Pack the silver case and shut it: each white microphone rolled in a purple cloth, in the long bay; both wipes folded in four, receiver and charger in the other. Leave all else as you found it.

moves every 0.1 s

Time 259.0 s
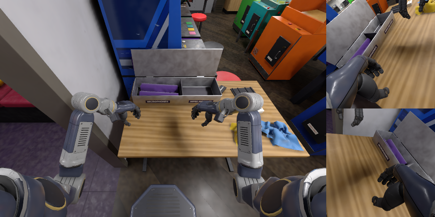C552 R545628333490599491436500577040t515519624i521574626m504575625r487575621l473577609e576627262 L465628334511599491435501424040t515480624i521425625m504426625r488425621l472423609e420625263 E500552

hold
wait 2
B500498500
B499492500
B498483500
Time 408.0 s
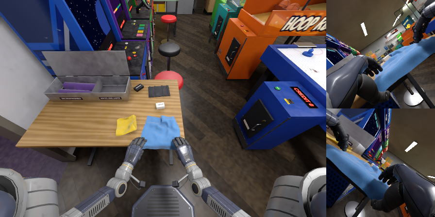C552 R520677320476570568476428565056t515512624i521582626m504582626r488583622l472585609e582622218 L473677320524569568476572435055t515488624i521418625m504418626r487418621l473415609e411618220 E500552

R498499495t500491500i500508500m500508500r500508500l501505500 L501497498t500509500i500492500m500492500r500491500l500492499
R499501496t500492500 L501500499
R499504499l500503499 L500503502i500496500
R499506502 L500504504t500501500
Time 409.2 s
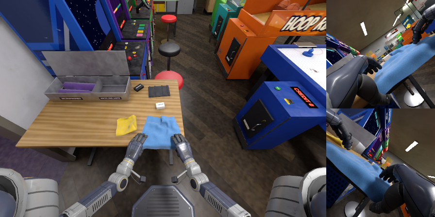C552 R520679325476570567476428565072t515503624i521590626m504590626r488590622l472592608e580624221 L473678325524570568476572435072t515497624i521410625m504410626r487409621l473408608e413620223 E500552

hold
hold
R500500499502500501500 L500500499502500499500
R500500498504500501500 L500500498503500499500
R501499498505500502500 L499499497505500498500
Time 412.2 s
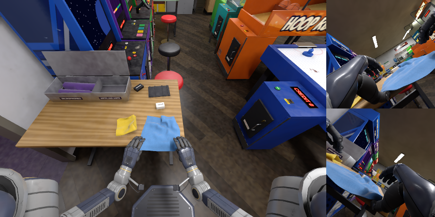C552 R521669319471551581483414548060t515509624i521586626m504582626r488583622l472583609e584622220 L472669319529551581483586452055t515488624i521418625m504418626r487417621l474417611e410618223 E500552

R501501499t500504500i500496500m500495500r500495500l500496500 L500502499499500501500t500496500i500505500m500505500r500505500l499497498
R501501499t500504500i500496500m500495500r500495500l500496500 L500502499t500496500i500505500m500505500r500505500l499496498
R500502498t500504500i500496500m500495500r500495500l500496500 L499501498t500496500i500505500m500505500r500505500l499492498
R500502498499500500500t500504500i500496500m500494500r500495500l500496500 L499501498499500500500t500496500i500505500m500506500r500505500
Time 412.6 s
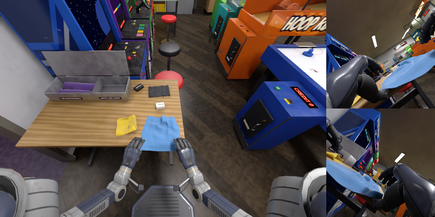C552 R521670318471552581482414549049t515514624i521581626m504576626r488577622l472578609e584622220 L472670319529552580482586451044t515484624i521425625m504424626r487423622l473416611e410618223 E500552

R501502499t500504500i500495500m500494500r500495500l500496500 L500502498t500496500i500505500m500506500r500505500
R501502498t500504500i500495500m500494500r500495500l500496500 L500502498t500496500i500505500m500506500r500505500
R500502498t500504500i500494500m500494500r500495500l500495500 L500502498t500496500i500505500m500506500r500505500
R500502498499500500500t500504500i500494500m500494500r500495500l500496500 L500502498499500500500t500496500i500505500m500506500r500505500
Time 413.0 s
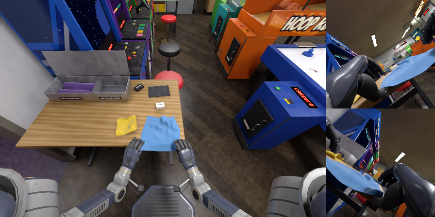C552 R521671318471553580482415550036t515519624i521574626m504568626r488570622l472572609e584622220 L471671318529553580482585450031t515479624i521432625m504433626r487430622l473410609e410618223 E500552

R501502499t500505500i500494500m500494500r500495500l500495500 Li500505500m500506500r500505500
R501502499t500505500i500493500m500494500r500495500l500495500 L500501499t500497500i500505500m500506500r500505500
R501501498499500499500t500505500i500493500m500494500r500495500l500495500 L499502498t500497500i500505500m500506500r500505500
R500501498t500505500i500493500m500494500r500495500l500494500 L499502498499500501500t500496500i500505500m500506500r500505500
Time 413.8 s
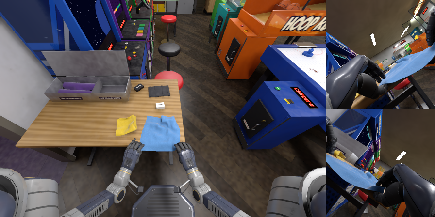C552 R521673317472555579481416552009t516531625i521557626m504553626r488556622l472558610e585621220 L471673317528555579481584449010t515470624i521444626m504447625r487442622l472410609e410618223 E500552

R501502499t500506499i500493499m500494499r500494500l500494500 L499502498t500496500i500506500m500505500r500505500
R501502499t499506500i500492499m500495499r500494500l500494500 L499502498t500496500i500506500m500505500r500505500
R500502498499500500500t500506500i500493499r500494500l500494500 L499502498t500496500i500506499m500504500r500505500
R500502498t500505500 L500502498499500500500t500496500i500505498r500506500
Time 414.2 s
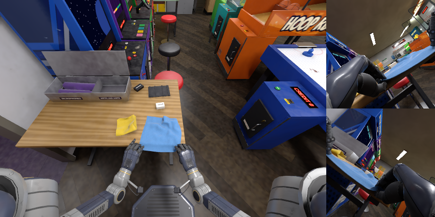C552 R522674316472556578481417553000t515536625i521550626m504548626r487549622l472551610e585621219 L471674316528555578481583448000t515466624i521451625m504453625r487449622l472410609e410618222 E500552

Rt500507500 Lt500496500r500505500
Rt500509497i500496498m500498499 Lt500495500
Rt502519493i499490496m500495497 Lt500494500
Rt503528488i498485493m501492496 Lt500493500
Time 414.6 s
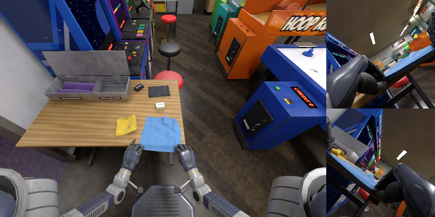C552 R522674316472556578481417553000t515536625i522549625m504547625r488547622l472549610e585621219 L471674316528556578481583447000t515464625i521450625m504453626r488453622l472410609e410618222 E500552

Rt503531487i498484493 Lt500492499
Lt500491497i499502499m500502499
Lt501482493i499508497m501505498
Ri499484493 Lt503473488i498513494m501507496l500501500
Lt503472487i498515494m501507496
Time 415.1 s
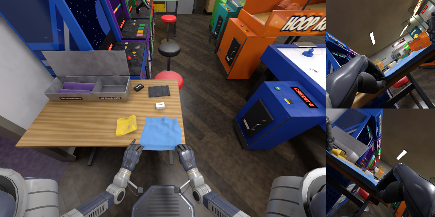C552 R522674316472556578481417553000t514536625i520549625m505547625r488547622l472549610e585621219 L471674316528556578481583447000t515460625i521449625m504453626r488453622l472410609e410618222 E500552

Ll500501500
Ll500502500
Rm500492496
hold
Ll500502500
R501498500500500499500 L500498500500500501500
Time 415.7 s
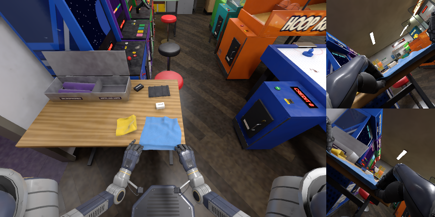C552 R522674316472556578481417553000t515537625i522549625m505547626r488547622l472549610e585621219 L471674316528556578481583447000t514460625i517449625m504454625r487453622l472414609e410618222 E500552

R501494500498499499500 L500494500498501501500
R502489499495499498500e510492494 L501489499496501502500l500501500
R503483499492499497500 L501483499493501503500l500501500
R503478499491498496500 L502478498491502504500l500501500
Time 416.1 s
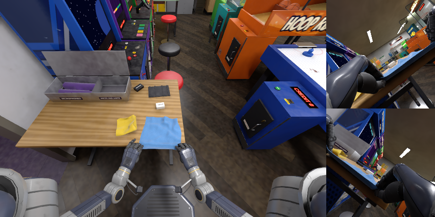C552 R522670316472562573478422558000t515537625i522549625m505547626r488547622l472549610e588618216 L471670316528562574478579442000t514460624i517449626m504454625r487453622l472416609e407615219 E500552

R502477498491498496500 L501477498490502504500l500501500
R501479498490498496500 L501479497490501504500l500501500e498488482
R500481498490499496500 L501481497490501504500l500501500e505491480
R500482497490500496500 L501482497490501504500l500501500
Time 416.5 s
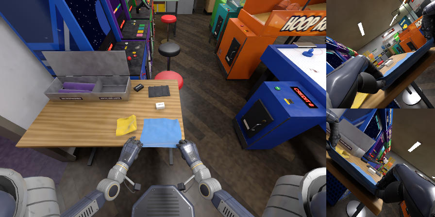C552 R523662315475574562472433569000t515537625i522549625m505547626r488547622l472549610e586614207 L472662315525574563472567431000t514459624i517449626m504453625r487453622l472417609e407610210 E500552

R500482496490500496500 L500482496490500504500l500501500
R500482495490500497500 L501482495490500504500l500501500
R499483495490500497500 L501483495490501503500l500501500
R499484495490499496500 L501484496490501503500l500501500
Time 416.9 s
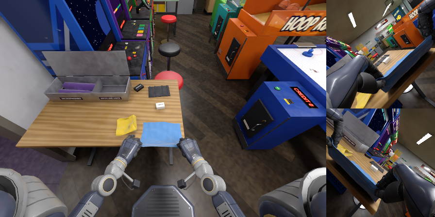C551 R523655313480584551469446578000t515537625i522549625m505547626r488547622l472549610e566613195 L472655313520584550469554422000t514459624i517448626m504453625r487453622l472418609e425610197 E500552

R499485496490499496500 L501485496490500504500l500501500
R500487495490500496500 L501487496490500504500l500501500
R500489495491500496500 L501489495491500504500l500501500
R500492495492500497500 L500491495492500503500l500501500
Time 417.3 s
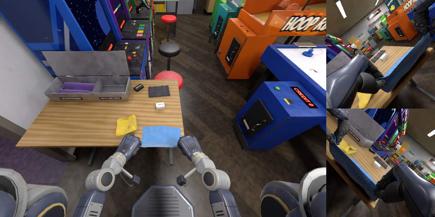C552 R523649310485591538466459585000t515537625i522549625m505547626r488547622l472549610e547611193 L472649310515591538466541415000t514459624i517448626m504453625r487453622l472420609e446612193 E500552

R500494496494500498500 L499494496494500502500l500501500
R500496497496500499500 L500496498496500502500l500502500
L500498499
R501499500
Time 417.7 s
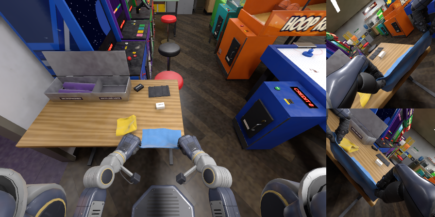C552 R523647309487594532465466587000t515537625i522549625m505547626r488547622l472549610e543612194 L472647309512594532465534413000t514459624i517448626m504453625r487453622l472421609e450613194 E500552

Ll500502500
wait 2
Ll500502500
R501496500e496496501 L500496500e499496500
R501489500e496489501 L500489500e499489500
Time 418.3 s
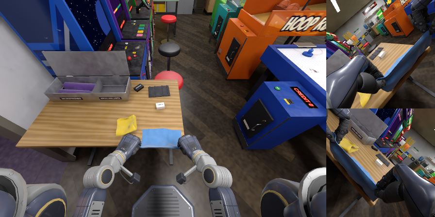C552 R523647309487594532465466587000t515537625i522549625m505547626r488547622l472549610e542612194 L472647309513594532465534413000t514459624i517448626m504453625r487453622l472424609e450613194 E500552

R500482500e498482500 L499481500l501502500e500483500
R500476500e499480500 L499476500e501480501
R501473499e499480501 L500474500e501480501
R501476500e500480500 L500477499l500501500e501481501
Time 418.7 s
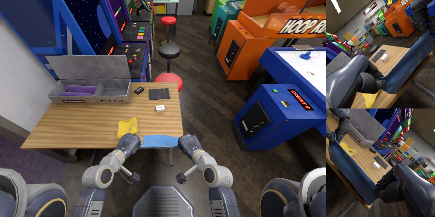C552 R523645309487594532465465587000t515537625i522549625m505547626r488547622l472549610e541611194 L472645309513594532465534413000t514459624i517448626m504453625r487453622l473426609e450613194 E500552

R500482500e500481500 L500481499e500480500
R500482500e500481500 L500482500l500501500e500480500
R500481500e500480500 L500481500l500501500e500481501
R501479499e500480500 L500479500e500480501
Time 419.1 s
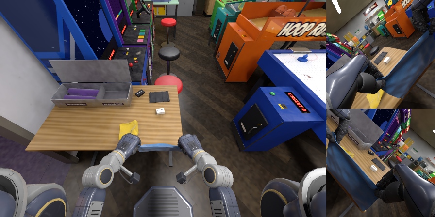C552 R523645309487594532465465587000t515537625i522549625m505547626r488547622l472549610e541612194 L472645309513594532465534413000t514459624i517448626m504453625r487453622l473427609e450613194 E500552

R501481499e501480500 L500480500l500501500e500480500
R500481500e501480500 L500480500l500501500e500480500
R500480500e500480501 L500480499e500480500
R501481500e500480500 L499482499l500501500e499480500
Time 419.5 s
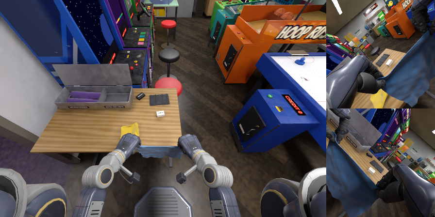C552 R523645309487594532465465587000t515537625i522549625m505547626r488547622l472549610e541612194 L472645309513594532465534413000t514459624i517448626m504453625r487453622l473428609e450613194 E500552

R501487499e501481500 L500487500l500501500e498480500
Re501489500 Le499489500
R500499500 L500499500l500501500
Ll500501500
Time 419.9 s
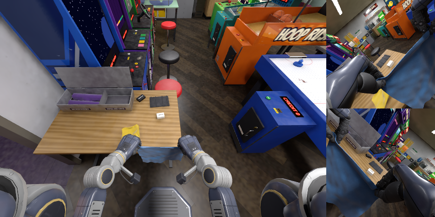C551 R523647309487594532465466587000t515537625i522549625m505547626r488547622l472549610e542611194 L472647309513594532465534413000t514459624i517448626m504453625r487453622l472429609e450613194 E500552

hold
Ll500501500
Ll500501500
hold
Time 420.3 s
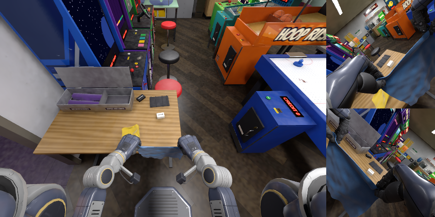C552 R523647309487594532465465587000t515537625i522549625m505547626r488547622l472549610e541611194 L472647309513594532465534413000t514459624i517448626m504453625r487453622l472430609e450613194 E500552

Ll500501500
Ll500501500
hold
Ll500502500
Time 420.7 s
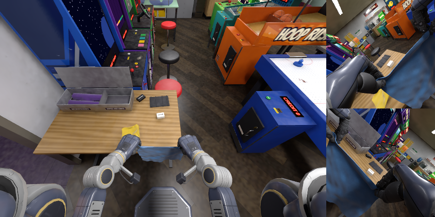C552 R523647309487594532465465587000t515537625i522549625m505547626r488547622l472549610e541611194 L472647309513594532465534413000t514459624i517448626m504453625r487453622l472431609e450613194 E500552

hold
hold
Ll500502500
hold
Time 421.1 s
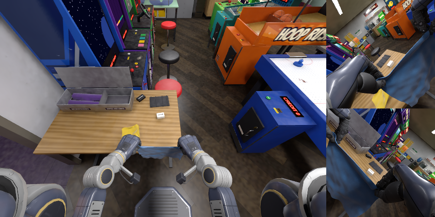C552 R523647309487594532465465587000t515537625i522549625m505547626r488547622l472549610e541611194 L472647309513594532465534413000t514459624i517448626m504453625r487453622l472433609e450613194 E500552

hold
Ll501502500
hold
hold
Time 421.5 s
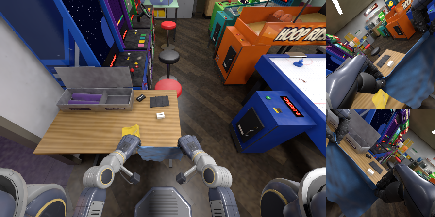C552 R523647309487594532465465587000t515537625i522549625m505547626r488547622l472549610e541611194 L472647309513594532465534413000t514459624i517448626m504453625r488453622l473435609e450613194 E500552

Ll500502500
hold
hold
Ll500502500
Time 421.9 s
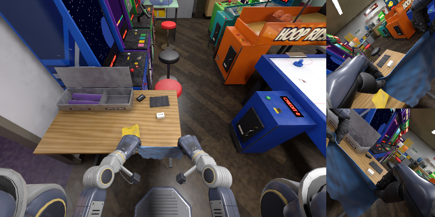C552 R523647309487594532465465587000t515537625i522549625m505547626r488547622l472549610e541611194 L472647309513594532465534413000t514459624i517448626m504453625r488453622l472437609e450613194 E500552

hold
hold
Ll501502499
hold
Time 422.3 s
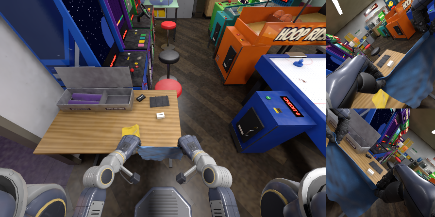C552 R523647309487594532465465587000t515537625i522549625m505547626r488547622l472549610e541611194 L472647309513594532465534413000t514459624i517448626m504453625r488453622l472439609e450613194 E500552

hold
hold
hold
hold
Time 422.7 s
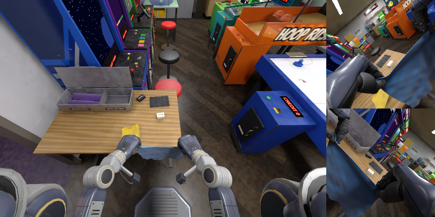C552 R523647309487594532465465587000t515537625i522549625m505547626r488547622l472549610e541611194 L472647309513594532465534413000t514459624i517448626m504453625r488453622l473440609e450613194 E500552

hold
hold
R501504499499500499500 L500505498499500500500
R501510497498500499500 L500510497498500501500
R501516496497500499500 L500516496497500501500
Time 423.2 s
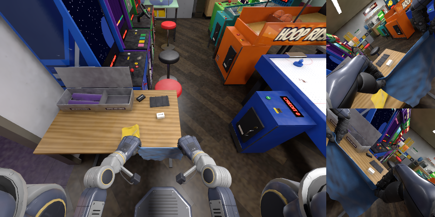C552 R523649308488594531465467588000t515537625i522549625m505547626r488547622l472549610e541611194 L472649308512594531465533412000t514459624i517448626m504453625r488453622l473440609e450613194 E500552

R502520495497500498500 L500520496497500501500
R502522496497500498500 L499522496497500502500
R501523496496500498500 L499523496496500502500
R501523497496500498500 L499523497496500502500
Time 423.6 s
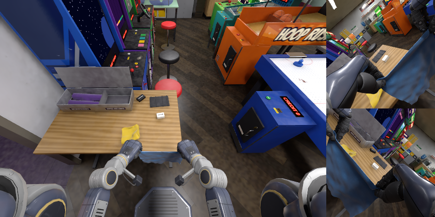C551 R523659306490596526464473589000t515537625i522549625m505547626r488547622l472549610e542612194 L472659306511596526464528411000t514458624i517448626m504453625r488453622l473440609e450613194 E500552

R501523498497500498500 L499523499497500502500
R501523499497500499500 L499523499497500502500
R501524499497500499500 L499524499497500501500
R501524499497500498500 L499525499497500501500
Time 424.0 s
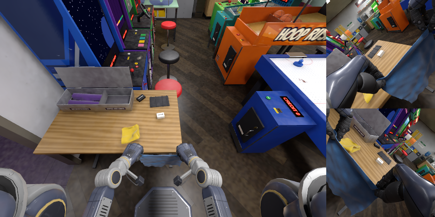C552 R523669306491597521464478590000t515537625i522549625m505547626r488547622l472549610e543614196 L472669305509597521464523410000t514458624i517448626m504453625r488453622l473440609e449615196 E500552

R501524499497500498500 L499524500498500502500
R501523500497500499500 L499522500498500502500
R501521501497500499500 L499521501497500502500
R501519504497500498500 L499519504496500502500
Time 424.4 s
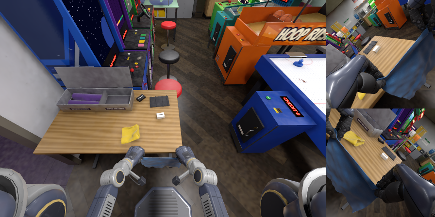C552 R523679305493598516463483591000t515537625i522549625m505547626r488547622l472549610e543616199 L472679305508598517463518409000t514458624i517447626m504453625r488453622l473440609e449617199 E500552

R501517509496500498500 L499518508496500503500
R501516516495500498500 L500516516495500503500
R501514522495500497500e495516528 L500514522495500502500
R501510524495500497500e498515529 L499510525495500502500
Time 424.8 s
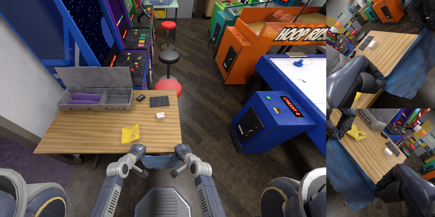C551 R523686310496599510463489592000t515537625i522549625m505547626r488547622l472549610e541622208 L472686310505599510463511408000t514458624i517447626m504453625r488453622l473440609e451623208 E500552

R501507523496500498500e503514528 L499507524496500502500
R501505523497500499500 L498504523497500502500
R501503523497500499500 L499503523497500502500
R501501523498500498500 L499502524498500502500
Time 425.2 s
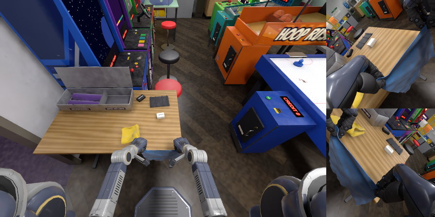C552 R523689321498600504463496593000t515537625i522549625m505547626r488547622l472549610e544628220 L472690321503600503463504407000t514458624i517447626m504453625r488453622l473440609e451629220 E500552

R501501524498500498500 L499501524498500502500
R501501524498500499500 L498500524498500502500
R501500524498500499500 L498500524498500501500
R501499524498500499500 L499500524498500501500
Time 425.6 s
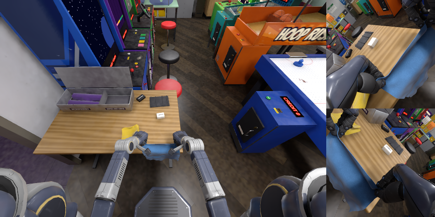C552 R523690331500600500463500593000t515537625i522549625m505547626r488547622l472549610e551632232 L472690331501600500462500407000t514458624i517447626m504453625r488453622l473440609e449632231 E500552

R501499523 L499499524
R501499523499500499500 L499498523499500501500
R501499523 L499498523499500501500
R501499523499500499500 L499499523499500501500
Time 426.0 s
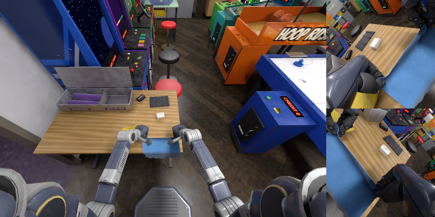C552 R523690342501600498463502593000t515537625i522549625m505547626r488547622l472549610e558633245 L472690341500600498462498407000t514458624i517447626m504453625r488453622l473440609e448633243 E500552

R501499523 L499499523
R501498523499500500500 L499499523499500501500
R501498523499500500500 L498499523
R501499523499500499500 L498498524499500501500
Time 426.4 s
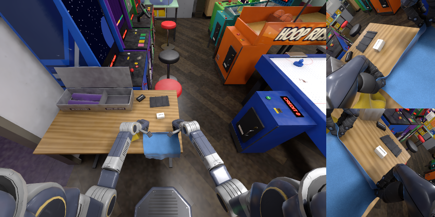C552 R523690352501600496463504593000t515537625i522549625m505547626r488547622l472549610e562631258 L472690351500600496462496407000t514458624i517447626m504453625r488453622l473440609e447632254 E500552

R501499522 L499498524
R501499523499500499500 L499499523500500501500
R501500523 L499499523499500502500
R501499523499499499500 L498498523
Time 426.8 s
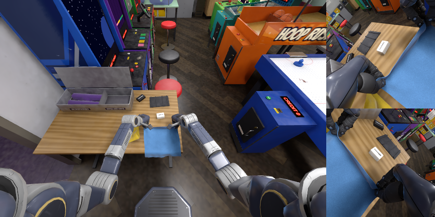C552 R523690361503600495463506593000t515537625i522549625m505547626r488547622l472549610e564627270 L472691360499600495462495408000t514458624i517447626m504453625r488453622l473440609e446630265 E500552

R501499522 L498498523
R501499523499500500500 L499499523499500501500
R501499522 L499499523
R501498520499500499500 L499498521
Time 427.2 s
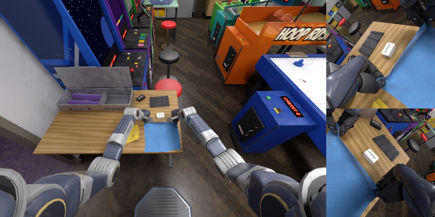C552 R523690372503600493462508592000t515537625i522549625m505547626r488547622l472549610e563622281 L472690371498600492462492408000t514458624i517447626m504453625r488453622l473440609e447625277 E500552

R501498517 L498498518500500501500
R501499513 L498498513
R501499508 L499498508
R502499503 L499499504500500500500
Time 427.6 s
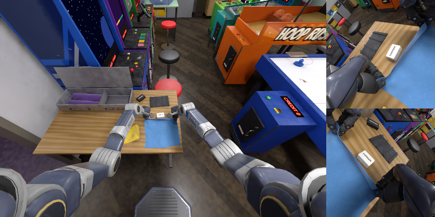C552 R523690378503600492462509592000t515537625i522549625m505547626r488547622l472549610e561618288 L472690377497600492462492408000t514458624i517447626m504453625r488453622l473440609e448622283 E500552

hold
L499498499500500501500
hold
hold
